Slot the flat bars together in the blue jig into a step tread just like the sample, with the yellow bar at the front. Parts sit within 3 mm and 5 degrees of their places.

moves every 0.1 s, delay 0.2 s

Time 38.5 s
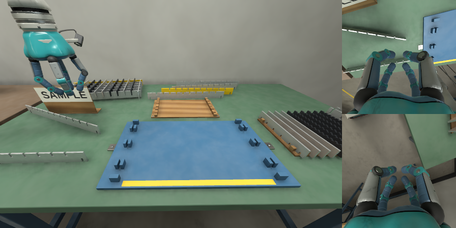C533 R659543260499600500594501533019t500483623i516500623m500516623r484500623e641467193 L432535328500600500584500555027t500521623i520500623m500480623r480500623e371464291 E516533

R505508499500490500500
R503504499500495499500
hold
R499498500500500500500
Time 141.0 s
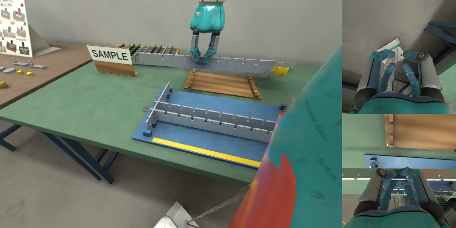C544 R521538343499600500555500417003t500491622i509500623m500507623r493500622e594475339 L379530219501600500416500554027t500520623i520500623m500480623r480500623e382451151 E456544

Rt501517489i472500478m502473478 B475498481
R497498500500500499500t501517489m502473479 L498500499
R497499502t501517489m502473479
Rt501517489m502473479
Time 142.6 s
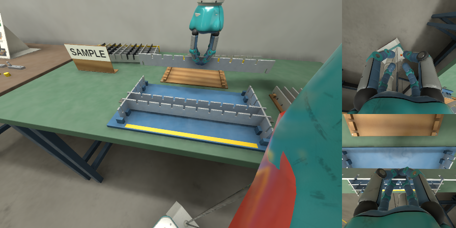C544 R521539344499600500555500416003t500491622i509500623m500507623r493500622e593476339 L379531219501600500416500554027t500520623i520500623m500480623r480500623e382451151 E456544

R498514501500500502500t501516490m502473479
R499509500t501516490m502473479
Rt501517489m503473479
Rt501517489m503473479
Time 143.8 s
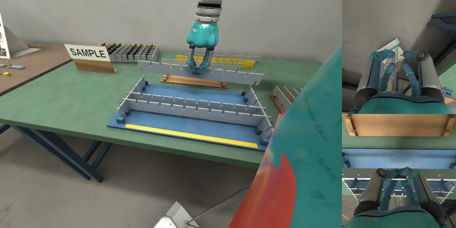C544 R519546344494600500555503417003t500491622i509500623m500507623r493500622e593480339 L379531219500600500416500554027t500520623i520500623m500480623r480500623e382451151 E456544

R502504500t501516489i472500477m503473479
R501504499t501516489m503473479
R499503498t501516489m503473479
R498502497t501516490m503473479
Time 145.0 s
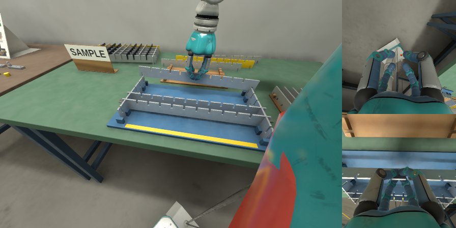C544 R518552345494600499556503417003t500491622i509500622m500507623r493500622e593483339 L379531219500600500416500554027t500520623i520500623m500480623r480500623e382451151 E456544

R502502501t501516490m503473479
R503502502t501516490m503473479
R503502501t501516489m503473478
R500502500500500499500t501516489m503473479
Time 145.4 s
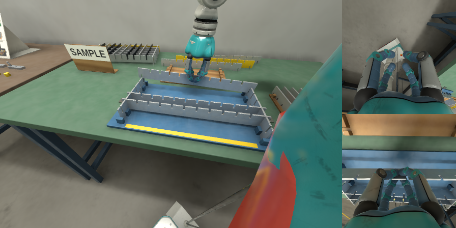C544 R518553345493600499556503417003t500491622i509500622m500507623r492500622e593484339 L379531219500600500416500554027t500520623i520500623m500480623r480500623e382451151 E456544

R497501499t501516489m503473479
R496501498t501516489m503473478
R498501498500500499500t501516490m503473479
R499500499t501516490m503473479
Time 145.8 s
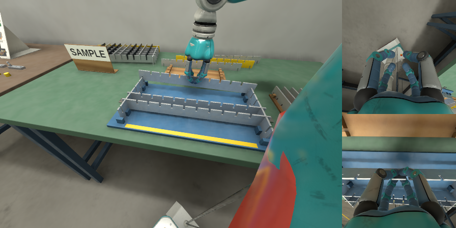C544 R518555345494600499556503417003t500491622i509500622m500507623r492500622e592485339 L379531219500600500416500554027t500520623i520500623m500480623r480500623e382451151 E456544

R501501501t501516490m503473479
R503501501499500499500t501516490m503473479
R504501501t501516490m503473479
R502500500500500499500t501516490m503473479
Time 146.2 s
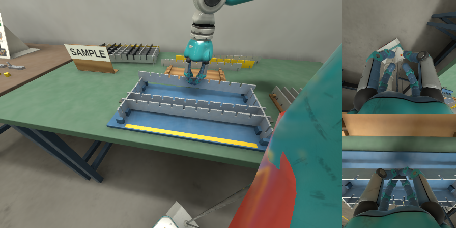C544 R518556345495600499556502417003t500491622i509500622m500507623r492500622e591486339 L379531219500600500416500554027t500520623i520500623m500480623r480500623e382451151 E456544

R501500500t501516489m503473479r523500484
R499500499500500499500t501516489m503473479
R497500499t501516489m503473479
Rt501516490m503473479
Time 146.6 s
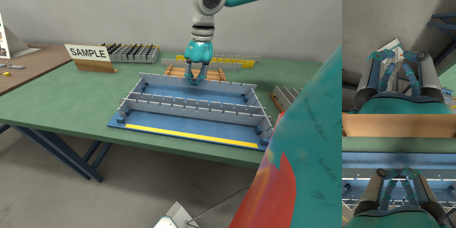C544 R518557345497600498556501417003t500491622i509500622m500507623r492500622e591487339 L379531219501600500416500554027t500520623i520500623m500480623r480500623e382451151 E456544

R500500500t501516490m503473479
R502501500500500500500t501516490m503473479
R503502499t501516490m503473479
R502502499t501516490m503473479
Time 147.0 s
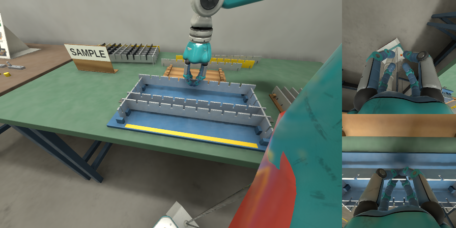C544 R517557345497600498556500417003t500491622i509500622m500507623r492500622e590488339 L379531219500600500416500554027t500520623i520500623m500480623r480500623e382451151 E456544

R501503499t501516490m503473479
R500504499t501511493i480500486m502481487r516500490
Rt500503498i495500497m501495497r504500498
R500498500t500499500i501500500m500501500r499500500
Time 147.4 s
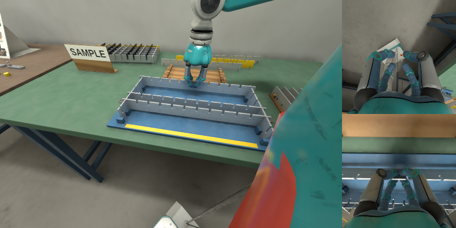C544 R518559345497600498556500417003t500491622i509500622m500507623r492500622e590488339 L379531219500600500416500554027t500520623i520500623m500480623r480500623e382451151 E456544

Rt500498500i502500500m500502500r498500500
Rt500497500i503500500m500503500r497500500
hold
hold
R501497499t500496500i504500500m500507500r495500500
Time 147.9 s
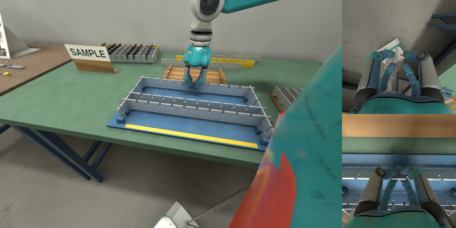C544 R518559345498600498556500417010t500488623i512500623m500511623r489500623e590489339 L379531219500600500416500554027t500520623i520500623m500480623r480500623e382451151 E456544

R501495499i504500500m500506500r495500500
R501491500t500496500i504500500r495500500
R501487502t500496500i504500500m500504500r495500500
R503483510t500496500i504500500m500504500r495500500
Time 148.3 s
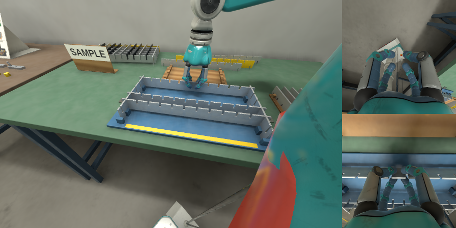C544 R518558345498600498556500417019t500484623i515500623m500516623r485500623e590488339 L379531219500600500416500554027t500520623i520500623m500480623r480500623e382451151 E456544

R506482520t500497501m500503500
R510485534501500499500
R513489544501499499500
R515492551
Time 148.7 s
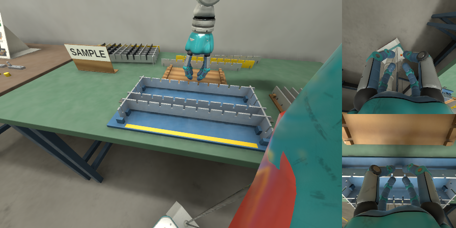C544 R520552351498600498556500417027t500480623i519500623m500520623r480500623e591484339 L379531219500600500416500554027t500520623i520500623m500480623r480500623e382451151 E456544

R516494554500499499500
R516496555501499499500
R516497554
R515498552501499499500
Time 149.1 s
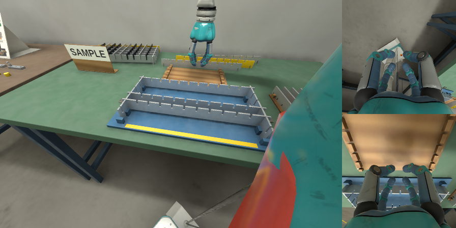C544 R526549373499600499557499418027t500480623i520500623m500520623r480500623e591481340 L379531219500600500416500554027t500520623i520500623m500480623r480500623e382451151 E456544

R515499550
R513501543501499499500
R510502534
R507502523
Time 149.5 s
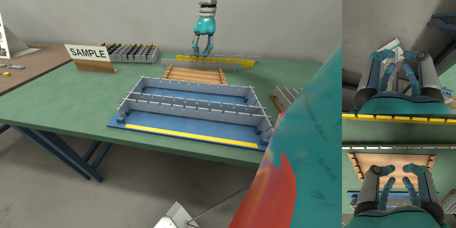C544 R532549395499600499558499419027t500480623i520500623m500520623r480500623e583484343 L379531219500600500416500554027t500520623i520500623m500480623r480500623e382451151 E456544

R505503515
R503502507
R501500502501500500500
hold
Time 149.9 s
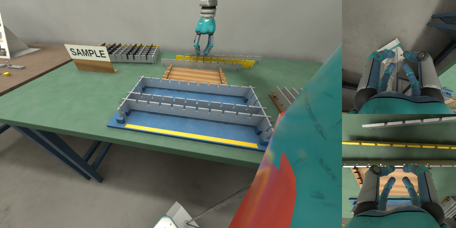C544 R535551405500600499559500419027t500480623i520500623m500520623r480500623e575486345 L379531219500600500416500554027t500520623i520500623m500480623r480500623e382451151 E456544

hold
R500502498
R500508498
R500515498
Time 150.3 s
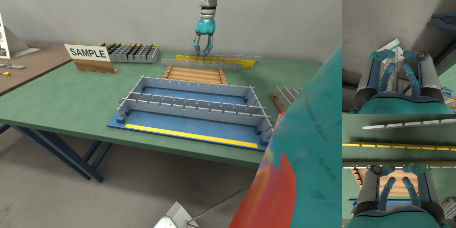C544 R535551405500600500559500419027t500480623i520500623m500520623r480500623e575486345 L379531219500600500416500554027t500520623i520500623m500480623r480500623e382451151 E456544

R500519497
R500520497
R500517499
R500512500
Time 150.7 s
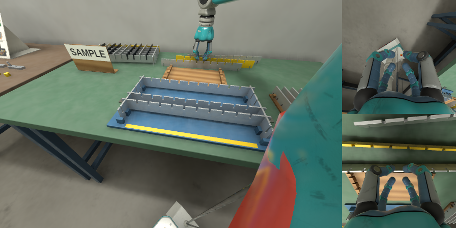C544 R535559404500600500559500419027t500480623i520500623m500520623r480500623e574489344 L379531219500600500416500554027t500520623i520500623m500480623r480500623e382451151 E456544

R500508499t500505500i496500501m500496500r503500501
R501503499t500506500m500495500r504500501
Rt500506500i495500500m500495500r504500500
Rt500506500i493500500m500494500r506500500
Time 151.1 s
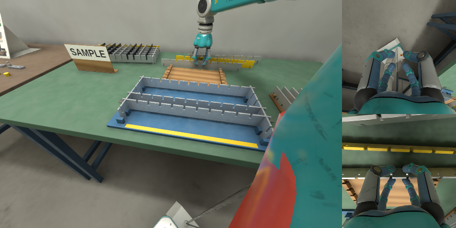C544 R535564404500600500558500419024t500482624i519500624m500519623r480500623e573492344 L379531219501600500416500554027t500520623i520500623m500480623r480500623e382451151 E456544

R500499500t500506500i494500500m500494500r506500500
Rt500506500i494500500m500494500r506500500
Rt500506499i493500499m500494499r506500499
Rt500501499i493500499m500499499r506500499
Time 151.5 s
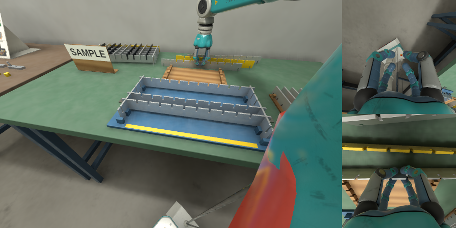C544 R535564404500600500558500419010t500489624i512500624m500513624r486500624e573492344 L379531219500600500416500554027t500520623i520500623m500480623r480500623e382451151 E456544

Rt500502499i497500499m500497499r502500499
Rt500510495i488500493m500486493r512500493
Rt500517490i478500484m500476485r522500485
Rt500521486i472500478m500471478r528500479
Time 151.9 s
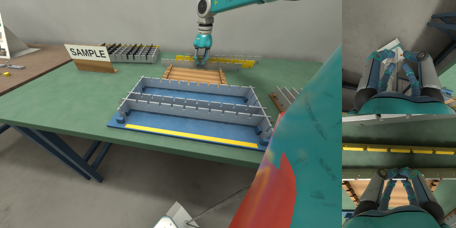C544 R535564404500600500558500419008t500491624i509500624m500512624r489500624e572492344 L379531219500600500416500554027t500520623i520500623m500480623r480500623e382451151 E456544

R501497499m500472479r527500480
R501491499i474500480r526500481
R500485497t500519487m500473480
R496480486
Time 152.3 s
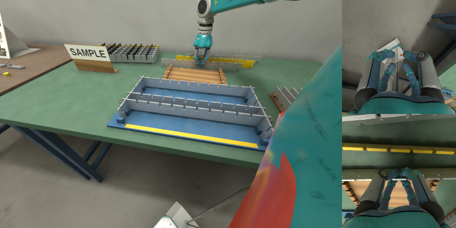C544 R535564404500600500558500419003t500493623i507500623m500509623r491500622e573492344 L379531219500600500416500554027t500520623i520500623m500480623r480500623e382451151 E456544

R493478472
R490477458500501501500
R487477448
R485479443500501501500
